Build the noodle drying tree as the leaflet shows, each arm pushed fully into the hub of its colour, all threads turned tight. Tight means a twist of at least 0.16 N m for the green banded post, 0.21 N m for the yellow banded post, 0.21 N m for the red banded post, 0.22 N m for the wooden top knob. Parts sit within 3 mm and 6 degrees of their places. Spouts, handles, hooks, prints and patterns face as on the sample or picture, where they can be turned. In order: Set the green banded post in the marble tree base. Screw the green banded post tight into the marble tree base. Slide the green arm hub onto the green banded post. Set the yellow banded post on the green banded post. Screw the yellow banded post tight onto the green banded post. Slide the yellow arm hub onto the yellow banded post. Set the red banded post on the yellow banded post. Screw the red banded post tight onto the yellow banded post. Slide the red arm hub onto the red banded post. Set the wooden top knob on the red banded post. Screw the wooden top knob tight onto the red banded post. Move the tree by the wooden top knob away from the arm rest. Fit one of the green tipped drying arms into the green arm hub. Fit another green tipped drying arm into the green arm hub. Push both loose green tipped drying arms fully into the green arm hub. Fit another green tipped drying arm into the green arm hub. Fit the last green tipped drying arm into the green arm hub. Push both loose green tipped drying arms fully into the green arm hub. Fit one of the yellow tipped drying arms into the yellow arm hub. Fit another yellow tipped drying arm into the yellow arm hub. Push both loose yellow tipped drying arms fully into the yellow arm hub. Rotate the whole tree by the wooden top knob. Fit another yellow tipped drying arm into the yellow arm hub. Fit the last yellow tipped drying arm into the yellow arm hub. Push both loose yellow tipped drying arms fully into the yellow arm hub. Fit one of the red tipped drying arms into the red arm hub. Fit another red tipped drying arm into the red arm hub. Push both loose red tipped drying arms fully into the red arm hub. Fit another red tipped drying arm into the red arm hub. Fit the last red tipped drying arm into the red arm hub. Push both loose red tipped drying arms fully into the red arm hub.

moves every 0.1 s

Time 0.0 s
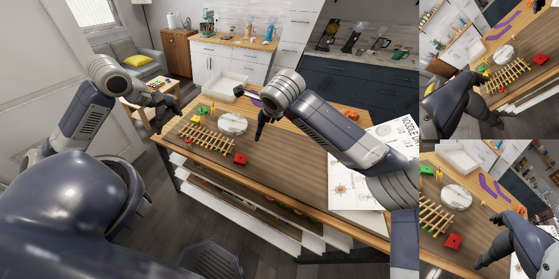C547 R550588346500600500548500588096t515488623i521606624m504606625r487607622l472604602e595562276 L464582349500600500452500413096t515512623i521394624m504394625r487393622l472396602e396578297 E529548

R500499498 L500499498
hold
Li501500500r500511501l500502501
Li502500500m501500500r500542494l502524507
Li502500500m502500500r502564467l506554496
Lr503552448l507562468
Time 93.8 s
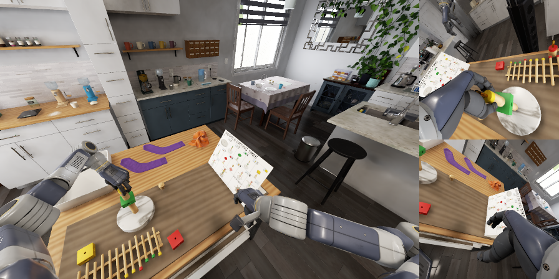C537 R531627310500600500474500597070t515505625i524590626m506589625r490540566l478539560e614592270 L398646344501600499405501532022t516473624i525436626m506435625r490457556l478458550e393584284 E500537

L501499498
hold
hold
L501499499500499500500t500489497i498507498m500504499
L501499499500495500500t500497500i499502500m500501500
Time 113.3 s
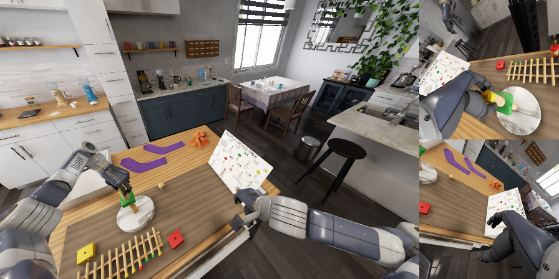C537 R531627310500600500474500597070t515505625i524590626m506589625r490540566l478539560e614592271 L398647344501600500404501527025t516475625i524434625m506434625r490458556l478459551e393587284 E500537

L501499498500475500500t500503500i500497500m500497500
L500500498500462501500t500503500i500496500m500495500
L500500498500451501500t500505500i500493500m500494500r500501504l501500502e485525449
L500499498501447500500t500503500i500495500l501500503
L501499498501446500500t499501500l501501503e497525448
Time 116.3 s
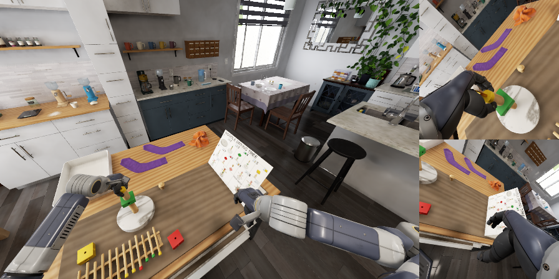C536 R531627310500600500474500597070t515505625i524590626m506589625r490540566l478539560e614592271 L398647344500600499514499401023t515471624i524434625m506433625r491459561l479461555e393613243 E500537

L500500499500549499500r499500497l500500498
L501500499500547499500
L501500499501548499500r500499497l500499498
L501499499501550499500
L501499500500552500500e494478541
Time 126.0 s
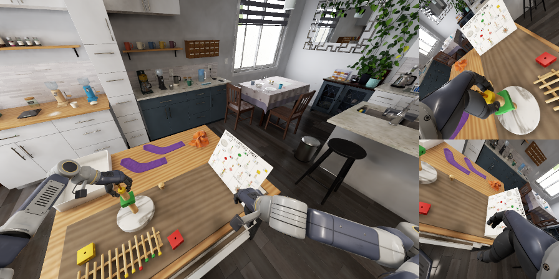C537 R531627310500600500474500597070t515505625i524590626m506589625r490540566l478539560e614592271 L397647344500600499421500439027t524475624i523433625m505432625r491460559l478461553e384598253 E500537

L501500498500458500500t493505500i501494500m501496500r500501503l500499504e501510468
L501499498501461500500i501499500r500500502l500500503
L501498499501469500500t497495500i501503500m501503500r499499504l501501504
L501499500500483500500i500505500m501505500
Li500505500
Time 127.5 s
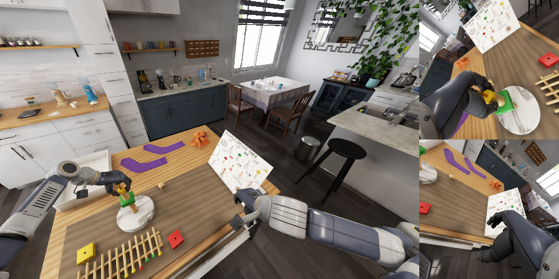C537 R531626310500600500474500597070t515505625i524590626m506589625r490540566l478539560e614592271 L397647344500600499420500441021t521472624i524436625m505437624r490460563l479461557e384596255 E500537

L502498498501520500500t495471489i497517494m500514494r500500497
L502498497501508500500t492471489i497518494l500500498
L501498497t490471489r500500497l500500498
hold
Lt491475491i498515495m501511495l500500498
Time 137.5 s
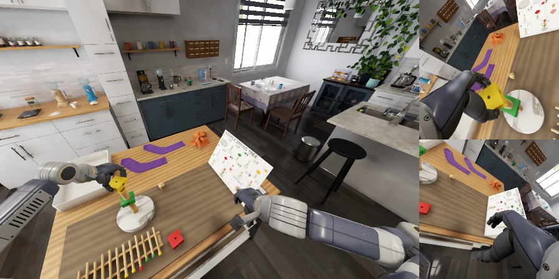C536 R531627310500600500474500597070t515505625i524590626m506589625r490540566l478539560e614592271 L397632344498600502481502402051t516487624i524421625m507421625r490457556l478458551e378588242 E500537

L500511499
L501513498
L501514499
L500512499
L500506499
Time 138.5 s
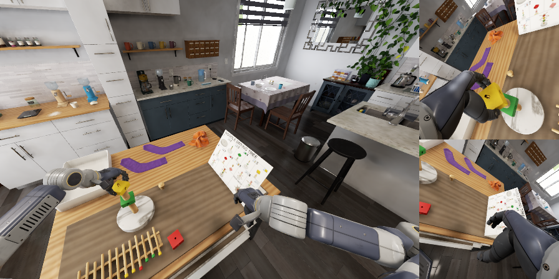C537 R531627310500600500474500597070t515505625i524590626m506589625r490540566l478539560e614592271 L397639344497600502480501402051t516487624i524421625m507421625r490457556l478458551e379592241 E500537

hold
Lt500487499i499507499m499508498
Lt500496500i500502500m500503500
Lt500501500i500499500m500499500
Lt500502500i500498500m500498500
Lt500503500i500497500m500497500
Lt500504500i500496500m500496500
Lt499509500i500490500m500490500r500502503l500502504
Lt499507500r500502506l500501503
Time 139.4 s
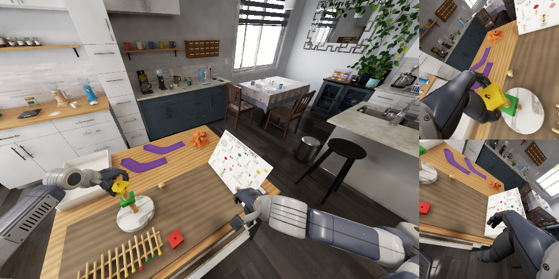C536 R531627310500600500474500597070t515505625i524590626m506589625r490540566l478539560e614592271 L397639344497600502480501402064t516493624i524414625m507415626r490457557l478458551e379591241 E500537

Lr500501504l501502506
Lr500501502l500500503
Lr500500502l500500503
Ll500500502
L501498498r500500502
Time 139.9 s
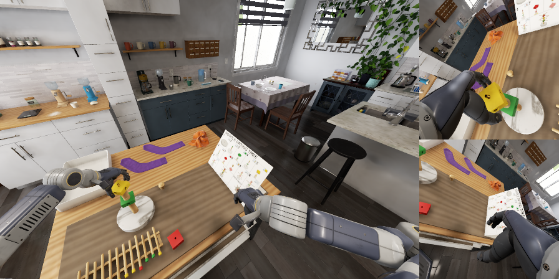C537 R531627310500600500474500597070t515505625i524590626m506589625r490540566l478539560e614592271 L397638344497600502480501402074t515498624i524409625m507409626r490459562l478460558e379591241 E500537

L501489498r500500502e497492501
L501479498l501500501e495487501
L503471497r500500502e494485502
L506468496l500501501e494483503
L508471497r500500502l500501501
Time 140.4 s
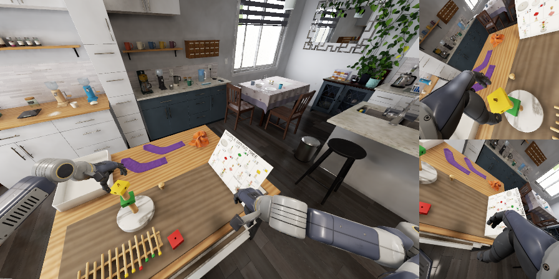C536 R531627310500600500474500597070t515505625i524590626m506589625r490540566l478539560e614592271 L399625344497600502480502402074t515498624i524409625m507409626r490459565l479461559e377585242 E500537

L510478498r500501501
L506488499
L502496499
hold
hold
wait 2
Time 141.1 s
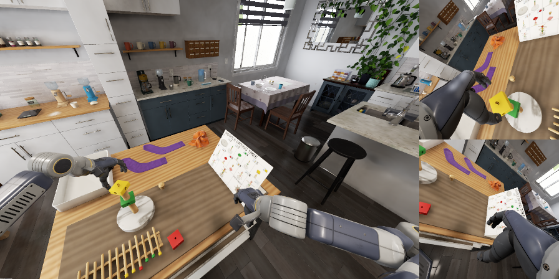C537 R531627310500600500474500597070t515505625i524590626m506589625r490540566l478539560e614592271 L400621343497600502480501402074t515498624i524409625m507409626r490460566l479461560e376582242 E500537

B500500504
B500500512
B500500521
B500500529
B500500536
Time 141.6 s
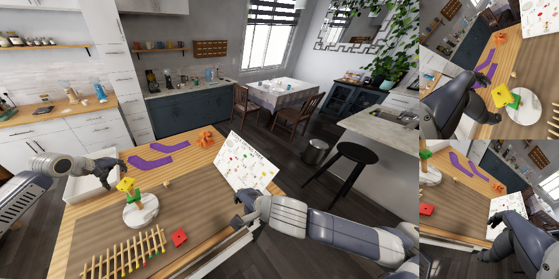C537 R531627310500600500474500597070t515505625i524590626m506589625r490540566l478539560e614592271 L400621343497600502480501402074t515498624i524409625m507409626r490460566l479461560e376582242 E500537

B500499544
B500499551
B500500557
B500500563
B500499568
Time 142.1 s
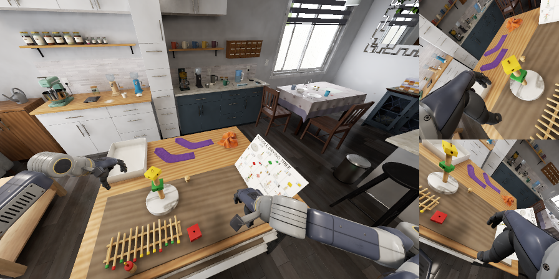C537 R531627310500600500474500597070t515505625i524590626m506589625r490540566l478539560e614592271 L400621343497600502480501402074t515498624i524409625m507409626r490460566l479461560e376582242 E500537

B500499572
B500500575
B500500578
B500499580
B500499582
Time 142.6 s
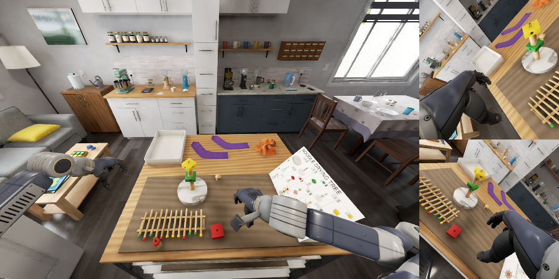C537 R531627310500600500474500597070t515505625i524590626m506589625r490540566l478539560e614592271 L400621343497600502480501402074t515498624i524409625m507409626r490460566l479461560e376582242 E500537

B500499582
B501499580
B501499578
B500500576
B500500572
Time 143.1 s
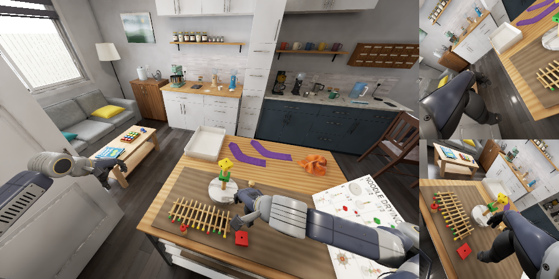C537 R531627310500600500474500597070t515505625i524590626m506589625r490540566l478539560e614592271 L400621343497600502480501402074t515498624i524409625m507409626r490460566l479461560e376582242 E500537

L501499498 B500500568
B500499563
B500499558
B500499551
B500500544
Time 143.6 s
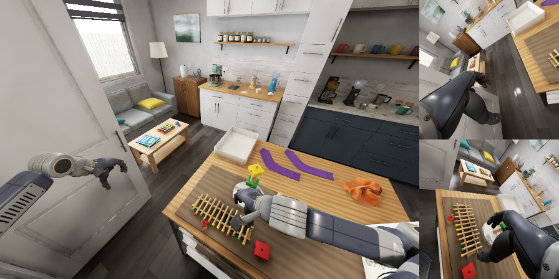C536 R531627310500600500474500597070t515505625i524590626m506589625r490540566l478539560e614592271 L401621343497600502480502402074t515498624i524409625m507409626r490460566l479461560e376582242 E500537

B500500537
B500500529
B500500521
B500500512
B500500505
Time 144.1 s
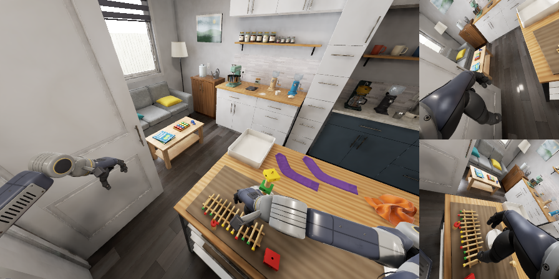C536 R531627310500600500474500597070t515505625i524590626m506589625r490540566l478539560e615592271 L401621343498600502480502402074t515498624i524409625m507409626r490460566l479461560e376582242 E500537

hold
hold
hold
hold
R500500499500499500500t500499500m500499500
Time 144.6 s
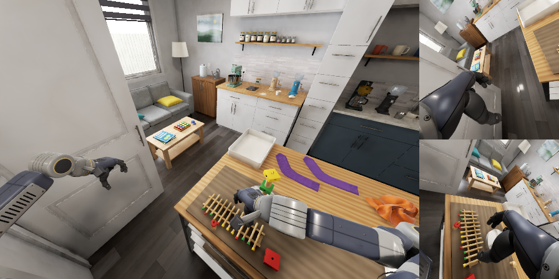C537 R531627310500600500474500597070t515505625i524590626m506589625r490540566l478539560e614592271 L401621343497600502480501402074t515498624i524409625m507409626r490460566l479461560e376582242 E500537

R499500498500493500500t500501500i500499500
R499500498500487500500t500508500i500496500m500495500r500500498l501500498
R497503499500480500500t500503500m500497500r500500499l501500500
R494507500500475501500t500503500i500496500m500496500r500500501
R492511503500474501500i500499500r500500501e509486494
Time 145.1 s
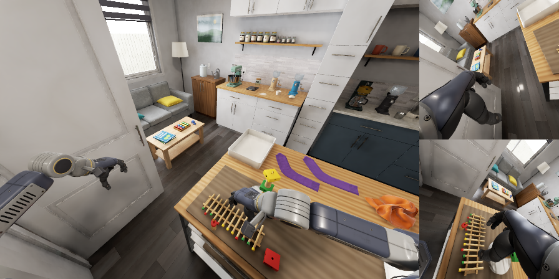C536 R529628310500600500447500585062t515509625i524586626m506585625r490540566l479539559e618588266 L401621343497600502480501402074t515498624i524409625m507409626r490460566l479461560e376582243 E500537

R490516504500475500500t500510499i500495500m500494499r500500498l500500498e505487503
R487523506501475500500t500503500i500496500m500497500r500500499l500499500e498492510
R484529509501476501500t500503500i500496500m500497500r500500501l500500501
R482535511500477501500t500504500i500497500m500497500r500500501l500500501
R480541513500479500500t500511498i500495499m500494499r500501498l500501498
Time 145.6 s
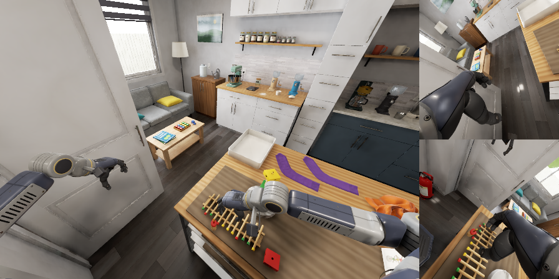C536 R520645316500600500413500549049t515516625i523580626m506579625r490540566l479539560e616585273 L401622343497600502480501402074t515498624i524409625m507409626r490460566l479461560e376582243 E500537

R479546515500481500500t500502500i500498500m500498500r500500499l500500499
R477548515500481500500t500508499i500494500m500495500r500500498l500500498
R478546515501483500500t500496501i500499501m501501501r500500502l500500501
R480542513501485501500t500498500
R485533510501488501500i500501500m500502500r500500502
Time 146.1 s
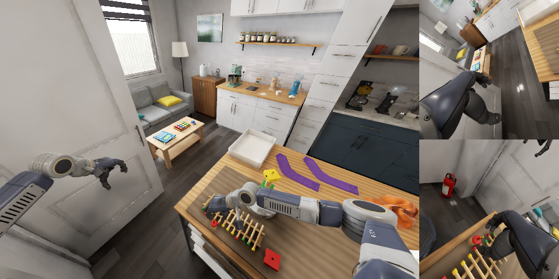C537 R508670324500600499402500519043t515518624i523576626m507577625r490540566l478539559e601594287 L401622343497600502480501402074t515498624i524409625m507409626r490460566l479461560e376582242 E500537

R490522507501491500500t500498500e482512509
R496511503501495500500e490505506
R500503500
hold
hold
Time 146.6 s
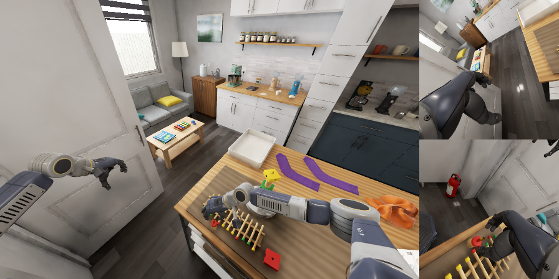C537 R506674326500600500401500513044t515517624i523576626m506577625r490540566l478539559e596597290 L401621343497600502480501402074t515498624i524409625m507409626r490460566l479461560e376582242 E500537

R502511499
R502523499
R501529499
R501529499t500504500i500495500m500496500
R501526499t500505500e490513497
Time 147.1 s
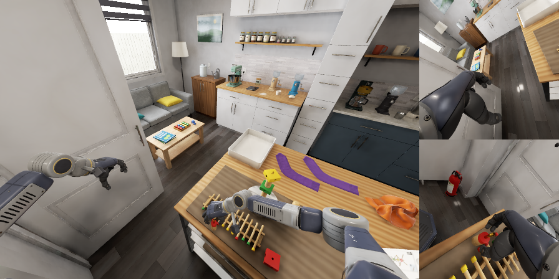C537 R506687326500600500401500513041t515519624i523574626m506575625r490540566l478539559e593604287 L401621343497600502480501402074t515498624i524409625m507409626r490460566l479461560e376582242 E500537

R501522499t500505500i500495500m500495500e491510498
R501513499t500504500i500494500m500496500
Rt500504500i500494500m500496500
Rt500504500i500494500m500496500
R501499499t500504500i500494500m500496500
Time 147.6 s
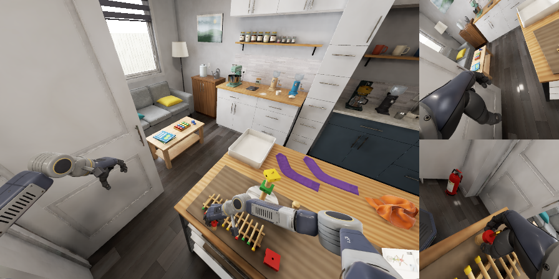C537 R506692326500600500401500513027t515525624i524566626m506568625r490540566l478539559e590607286 L401621343497600502480501402074t515498624i524409625m507409626r490460566l479461560e376582242 E500537

Rt500504500i500499500m500496500
Rt500499500m500496500
Rm500496500
Rt500502499i500497499m501500500
R501498499t500509499i500495499m500499500r500500499
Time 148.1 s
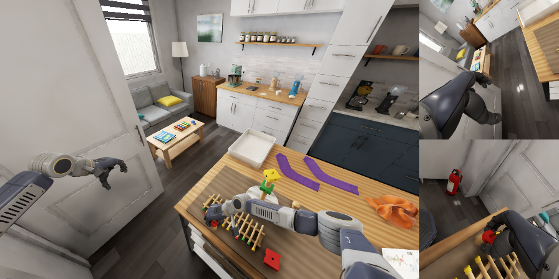C537 R506692326500600500401500513026t515524624i524565626m506565625r490540566l478539559e590607286 L401621343497600502480501402074t515498624i524409625m507409626r490460566l479461560e376582242 E500537

R501489499t501514497i499494498m500498498r500500497l501500497
R501479499m500496498
R504472500i499492498m500495498r500500497
R507467501500499500500t502511497r500500497l501501498e513481505
R513460504500497500500t502513497i499491498m500494498r500500497l501501498e515477505
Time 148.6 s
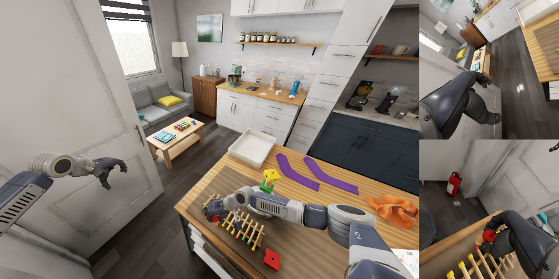C537 R508681327500600500401500512023t515527624i524565626m506565625r490540562l479540556e595601288 L401621343497600502480501402074t515498624i524409625m507409626r490460566l479461560e376582242 E500537

R518455507500496500500t502515497i498491498m500494498r500500497l500500498e517476502
R521453509500496500500t502515496r500500497l500500498e517477500
R524455510500495500500l500500498e516479498
R528459512500495500500i499490497r500501497l500501498e515481496
R532463514499495500500e513482496
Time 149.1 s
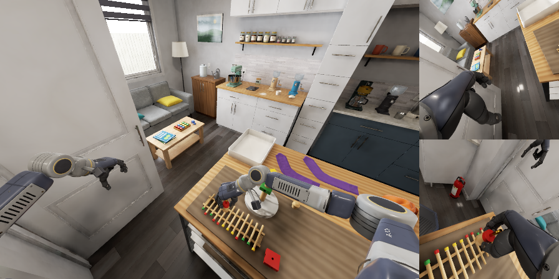C537 R521655333500600501400500503022t515527624i524565626m507565625r490541558l479541552e605589287 L401622343497600502480501402074t515498624i524409625m507409626r490460566l479461560e376582242 E500537

R536466516499495500500e511484496
R539469518500495500500r499501499l500501499e510485496
R540472518500495500500e508487497
R541473518500495500500e505487500
R541472519500495500500t503515496r500501499e503486502
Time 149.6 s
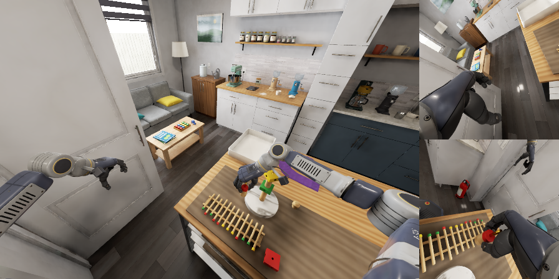C537 R543638343500600501400500493022t515527624i525565626m507565625r490542557l478542551e610580284 L401621343497600502480501402074t515498624i524409625m507409626r490460566l479461560e376582242 E500537

R542472519500495500500e501484504
R542473518500495500500e499485506
R541473518500495499500e496483510
R540472518500495499500e493483513
R540472519500495500500e490482514
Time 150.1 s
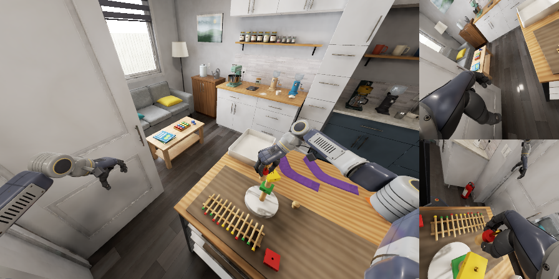C537 R566623354500600501401500484022t515527624i525565626m507564625r490542556l478542551e610572287 L401621343497600502480501402074t515498624i524409625m507409626r490460566l479461560e376582242 E500537

R539474518500496500500e487482517
R535477516500496499500e483483520
R524489510500497499500
R513501504
R505504500
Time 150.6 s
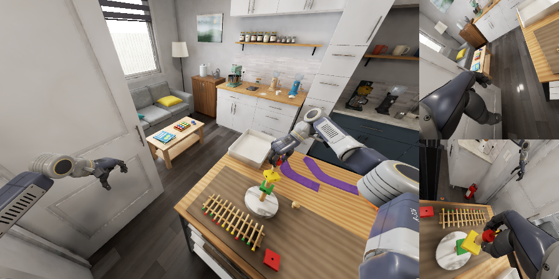C537 R579617361499600501402500478022t515527624i525565626m507564625r490542556l478542551e604566294 L401622343497600502480501402074t515498624i524409625m507409626r490460566l479461560e376582242 E500537

hold
hold
hold
R500505499499500500500
R499511499
R498512499499499500500
